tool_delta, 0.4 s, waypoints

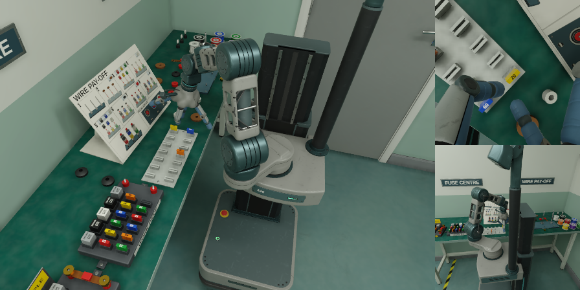R -113 781 948, -23 97 6, 24 0 97, 19, tips 0 -19 157, 124 0 138, 0 19 158, -124 0 138. Base. Camera 869, 3 70 71, 100 -5 0

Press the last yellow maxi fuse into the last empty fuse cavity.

R510499514500500500501t500501499i500500500m500500500r501500500
